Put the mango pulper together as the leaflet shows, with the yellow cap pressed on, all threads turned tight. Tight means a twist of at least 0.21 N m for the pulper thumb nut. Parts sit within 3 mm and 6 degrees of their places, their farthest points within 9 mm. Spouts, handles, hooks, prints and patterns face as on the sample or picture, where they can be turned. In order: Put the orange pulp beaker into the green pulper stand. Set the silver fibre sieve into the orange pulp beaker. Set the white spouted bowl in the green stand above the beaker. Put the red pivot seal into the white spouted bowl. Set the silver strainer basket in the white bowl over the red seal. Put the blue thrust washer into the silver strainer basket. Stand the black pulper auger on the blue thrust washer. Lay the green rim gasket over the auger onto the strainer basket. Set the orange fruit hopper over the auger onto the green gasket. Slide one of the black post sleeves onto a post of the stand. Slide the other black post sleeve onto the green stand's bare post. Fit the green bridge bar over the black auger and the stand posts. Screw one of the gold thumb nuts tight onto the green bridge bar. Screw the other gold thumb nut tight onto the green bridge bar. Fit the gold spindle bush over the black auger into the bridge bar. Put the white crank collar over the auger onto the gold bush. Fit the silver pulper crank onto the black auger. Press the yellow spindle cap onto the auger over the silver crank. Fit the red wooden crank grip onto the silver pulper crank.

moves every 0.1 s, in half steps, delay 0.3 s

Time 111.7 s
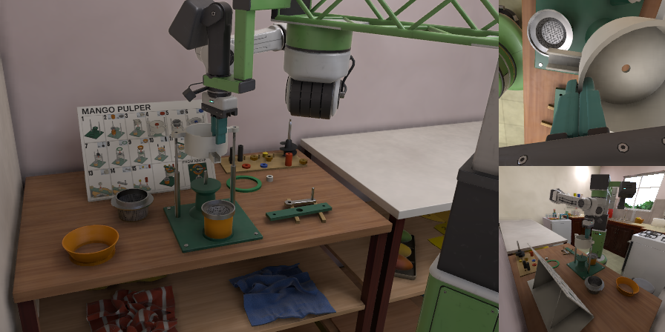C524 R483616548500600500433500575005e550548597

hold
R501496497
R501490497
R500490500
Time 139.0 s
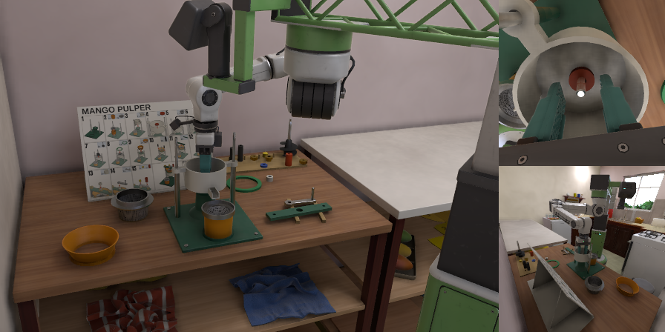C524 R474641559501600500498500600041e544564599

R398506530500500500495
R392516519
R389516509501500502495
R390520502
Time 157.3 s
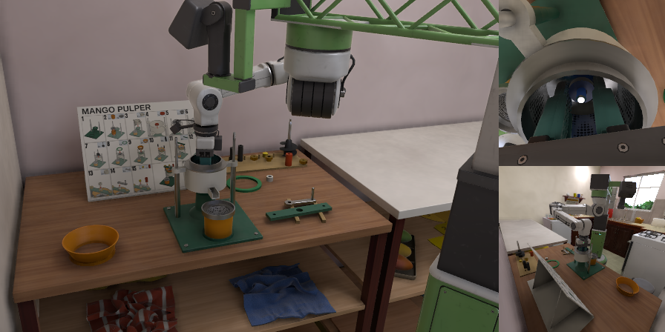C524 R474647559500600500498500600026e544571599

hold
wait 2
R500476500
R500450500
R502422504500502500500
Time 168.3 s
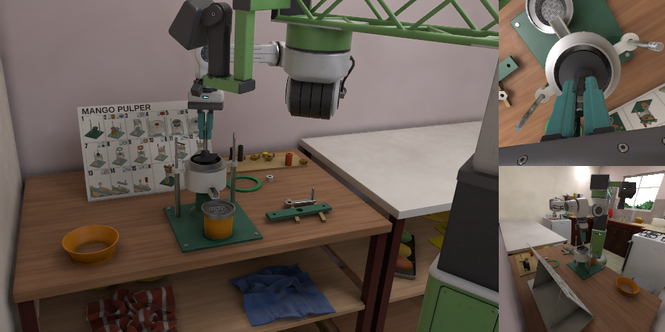C524 R474617559500599484400501502011e550564598

hold
hold
R500500500
hold
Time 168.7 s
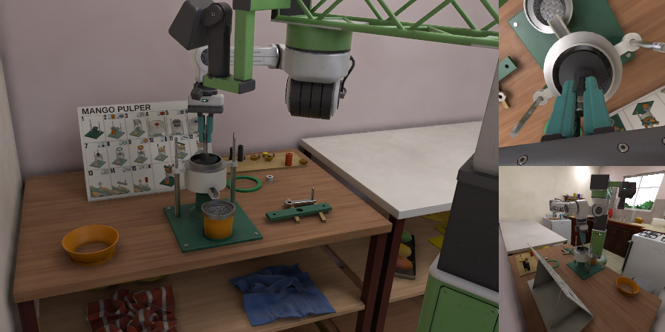C524 R474620559500599484400501502011e550566598

hold
hold
hold
R502476499
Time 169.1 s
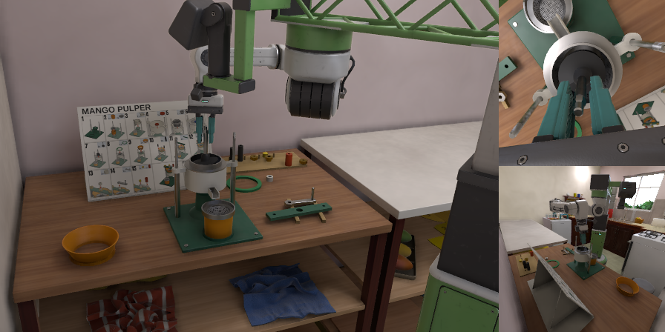C524 R474620559500599484400501502021e550566598

R502450499
R501420502
R502412508502498499500
R513446536504488498500
R523498565504478500500
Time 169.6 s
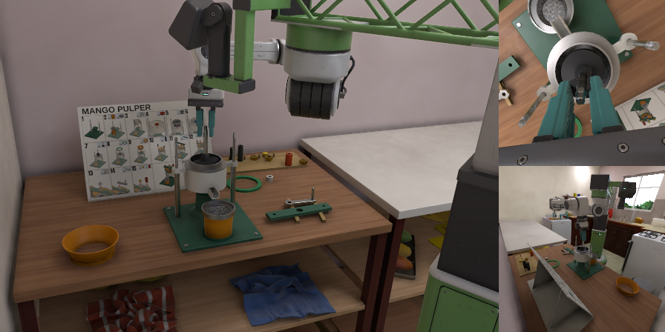C524 R474613559500599485400501502021e550563598

R530542582505472502500
R530562582508472502503
R530572582510474502500
R530572582507474501500
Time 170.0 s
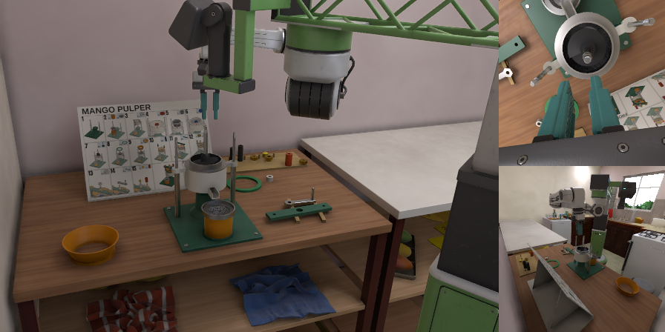C524 R477606569502599487400501491021e554557597

R530572582507472501500
R527572581508472502500
R527574576507474505500
R525576573506476503500
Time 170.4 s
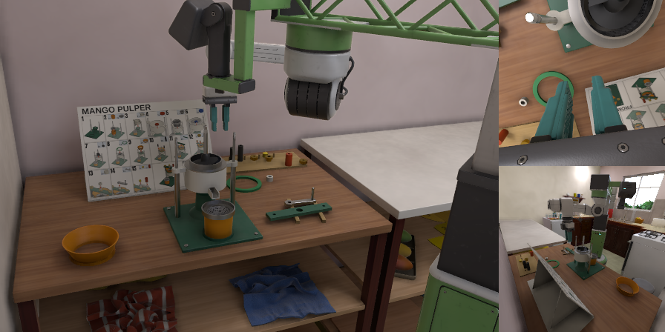C524 R484622588503600493405501469024e565568595

R521580561506480503500
R516582546505486502500
R512584532504490503500
R507586521503492501500
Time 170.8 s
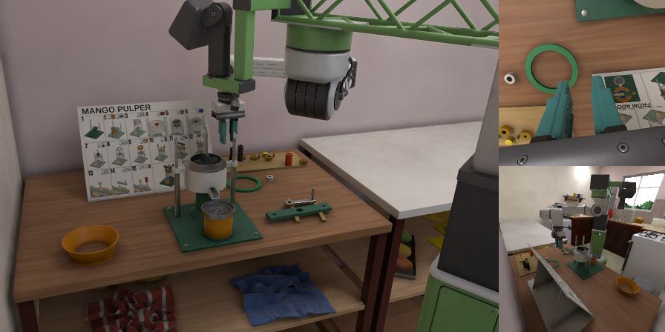C524 R489636602501600498411500455024e570574594

R504588512
R502586504e493552490
R502572499
R499552498
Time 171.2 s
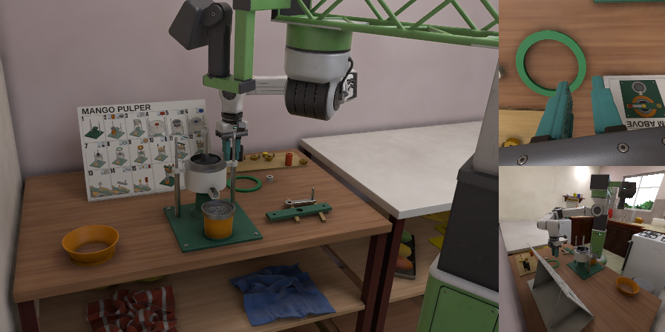C524 R491655608500600499414500448024e571582592

R499528498
hold
hold
hold
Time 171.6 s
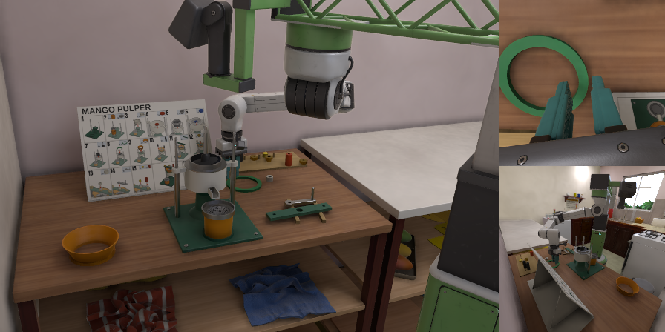C524 R491668608501600500414500448024e570591590

R500514500
R500530500
R500536500
R500530500
R500522500
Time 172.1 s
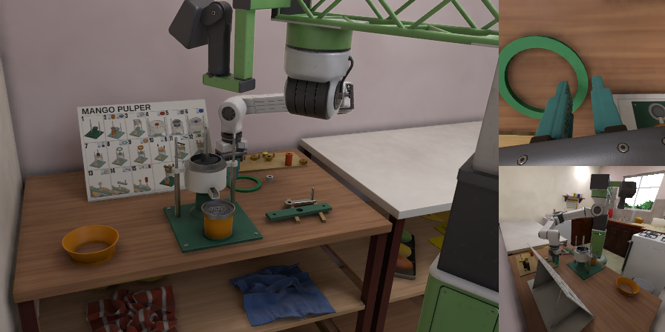C524 R491670608500600500414500448024e569592590

R500516500
hold
hold
hold
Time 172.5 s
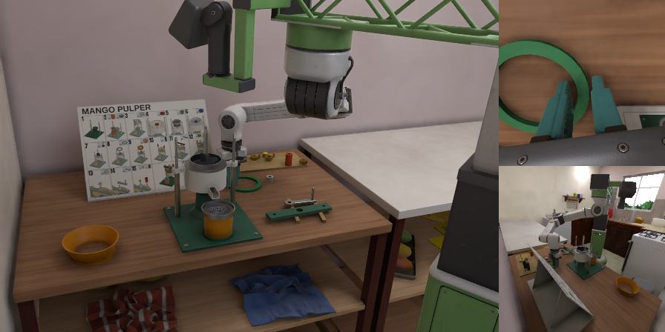C524 R491676608500600500414500449024e568596590

R500500500500500500476
hold
hold
hold
hold
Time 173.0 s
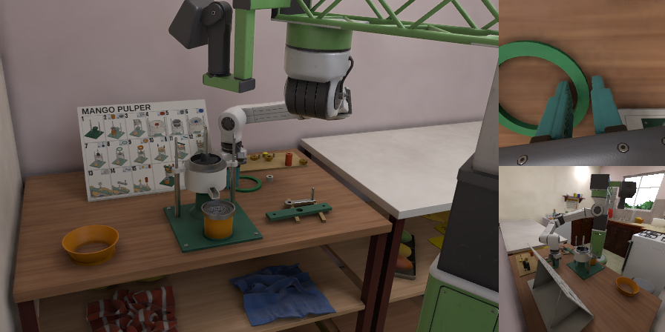C524 R491678608500600500414500449024e568596589

hold
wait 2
R500474500
R500448500
R500418500e513462507
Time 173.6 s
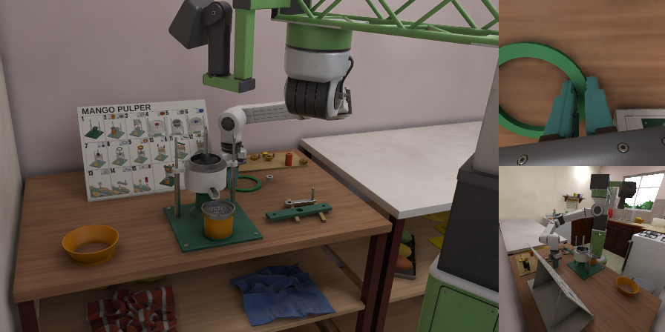C524 R491678608500600500414500448014e568596589

R500402500500500500500
R501390497
R499388494
R493390483500498500500
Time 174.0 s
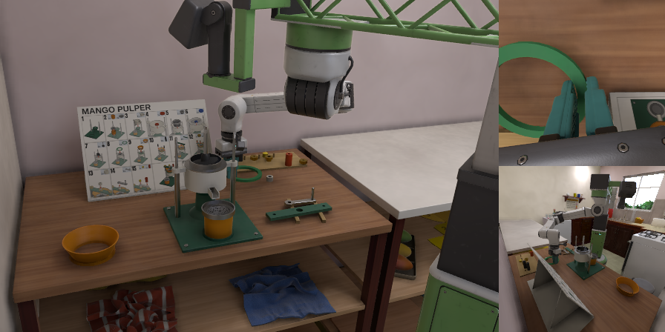C524 R491662608500600500414500448014e570588591

R489392472
R484398457500496500500e495452507
R479406443497494499500
R473416433497492499500
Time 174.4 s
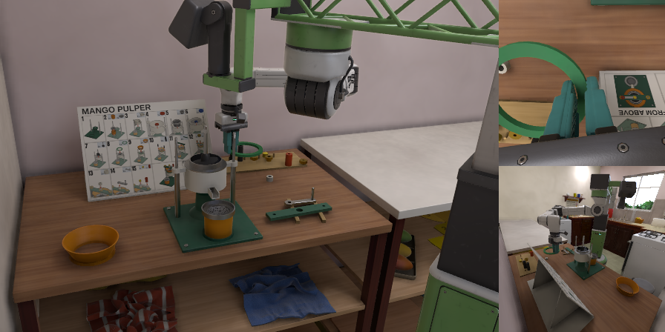C524 R490642606500600500415500448014e571578592

R470420427500492500500
R467426422500494500500
R464430420500494500500
R462436416499492498500
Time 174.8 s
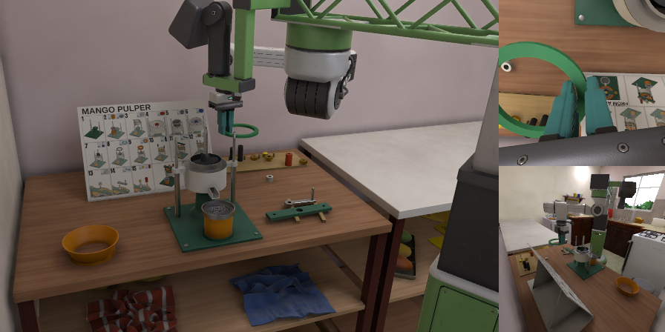C524 R485623594500600500417500444014e569568594

R458440413499492498500
R456444413498492501500
R454446414498494501500
R456456413500494500500
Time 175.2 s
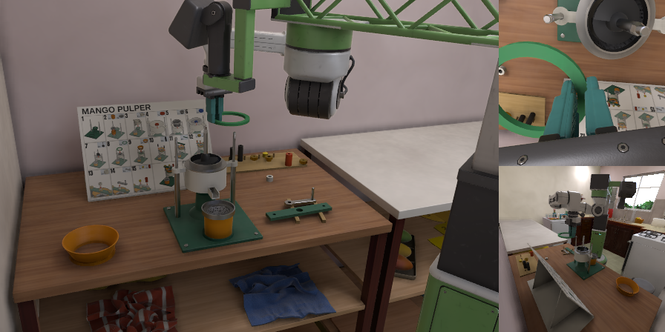C524 R478609577501600500420501440014e559559597

R457472414500494500500
R467514434500494500500
R478556459
R490584481498498501500
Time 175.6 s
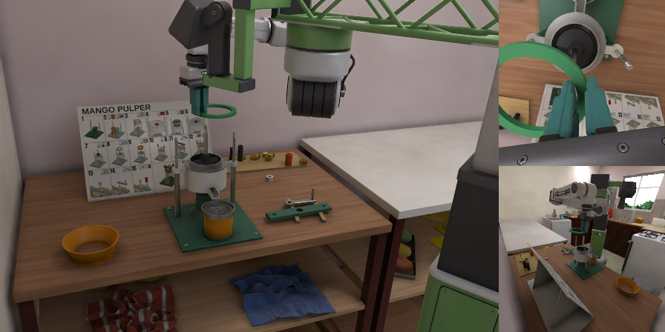C524 R468599558501600500423500436014e542550598

R496590493
R500590500
R501586502
R502572499
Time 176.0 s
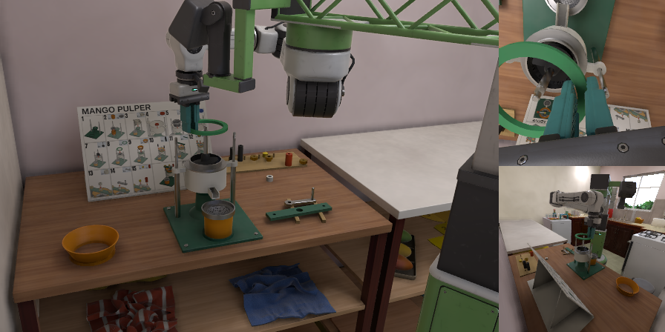C524 R464611550500600499424500435014e531554598

R502554499
R500530500
hold
hold
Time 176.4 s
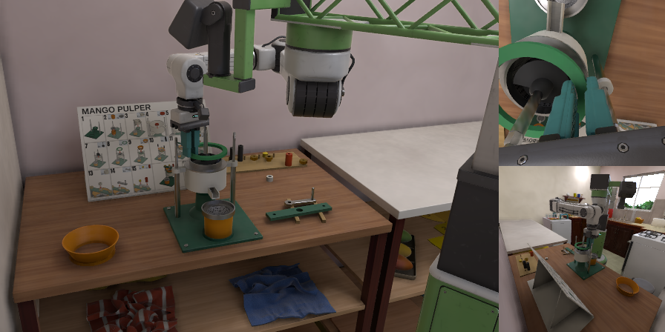C524 R464627550500600499425500434014e531564599

hold
R500502500
R500506500
R500508500
R502508499
R502506499
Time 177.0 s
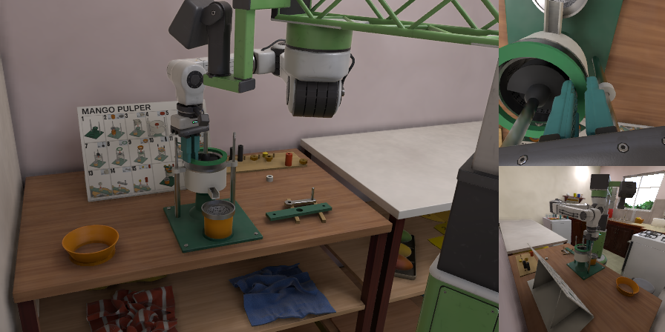C524 R464630550500600499424500434013e531567599

hold
hold
R500500500499500498510
R500500500499500498507
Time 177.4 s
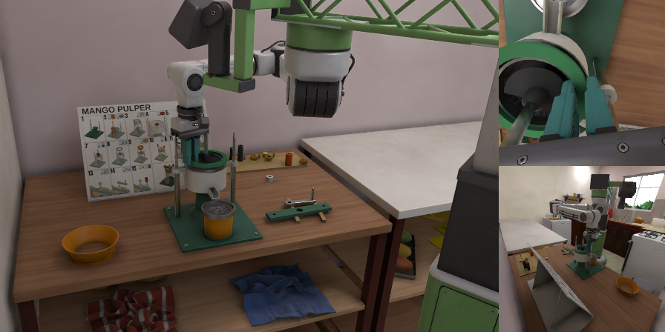C524 R464632550500600500425500434013e531567599

hold
hold
R499496498
R498474496
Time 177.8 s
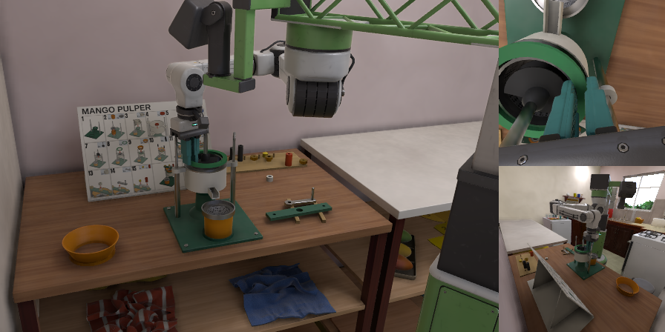C524 R464632551501600500425501434015e530567599

R492456489502496499500
R473468462505486497500
R453496432510476493500
R441520418512470489500
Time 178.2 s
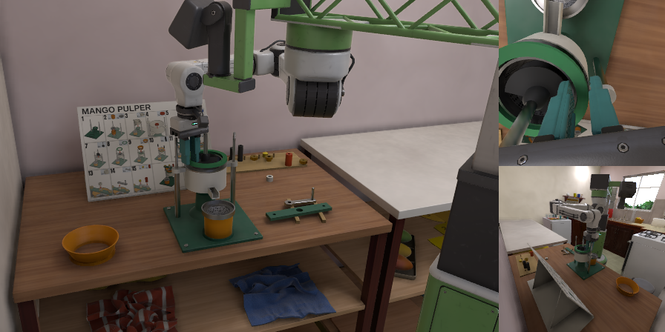C524 R464630550501600499425500434020e530566599

R437530416512468489500
R437536416513470491500e361514438
R436536414514470492500e368522427
R433536418514468492500e375518415
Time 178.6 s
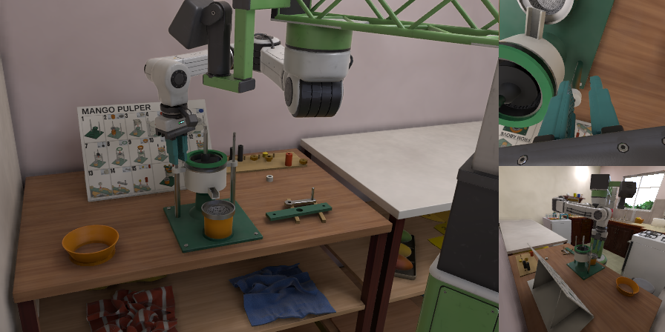C524 R455628539505600506435508424020e509562594

R432536419512468493500
R428534421513470495500
R426534421516470496500
R425534422516468496500
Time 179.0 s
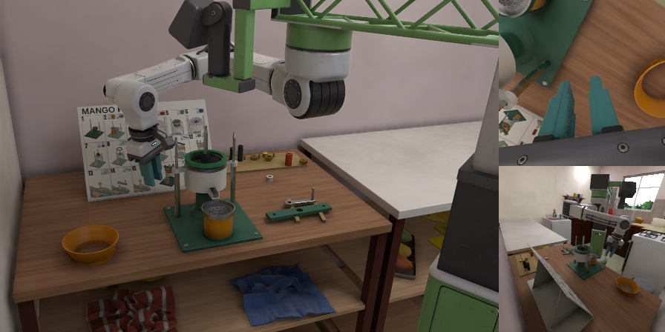C524 R442636521510598517455520413020e481566579

R425532422514468497500
R423532423515468499500
R424534425516470500500
R430546433513474502500
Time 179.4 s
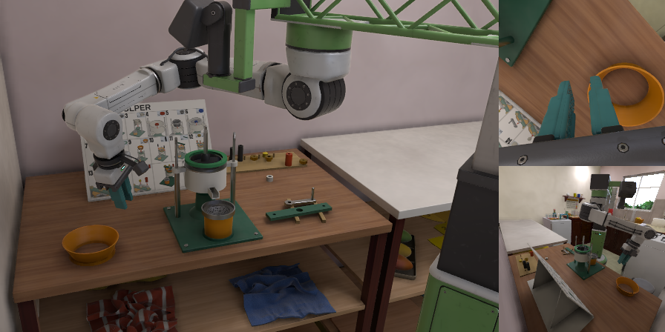C524 R426643505509595530476531408020e461568557

R445556448510478502500
R466558470505486502500
R486552487503494501500
R496530497
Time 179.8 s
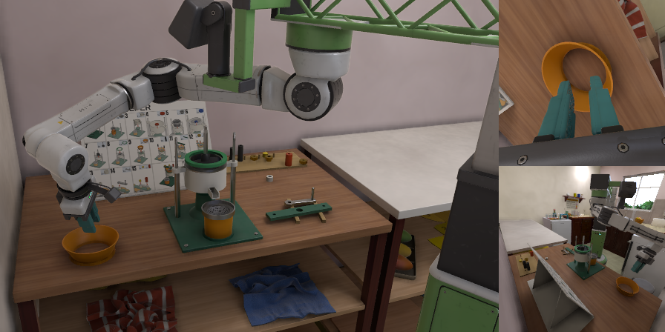C524 R411651489502591541496541409020e449572532

R500512500
hold
hold
R500498500
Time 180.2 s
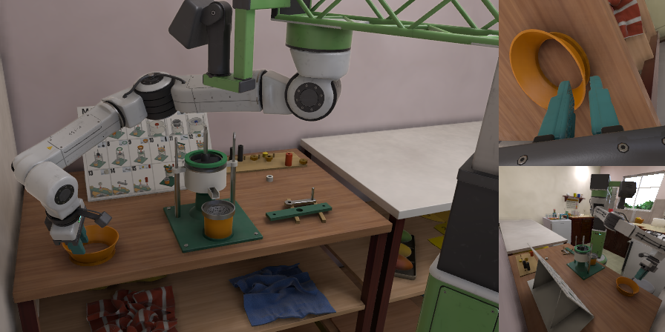C524 R406661485500590544502544410020e448578523

R498508505
R498526513
R498542522
R498546522
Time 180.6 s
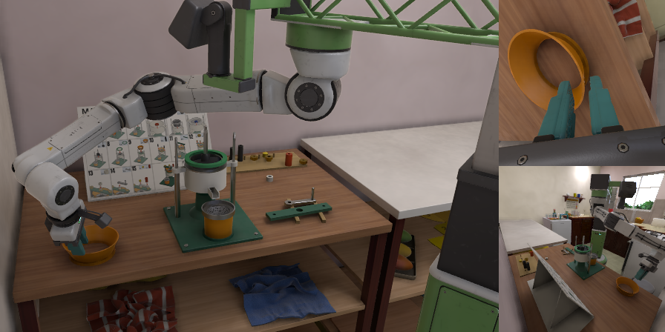C524 R406661485499590544502544410020e448578524

R499538519
R500526513
R500514509
hold
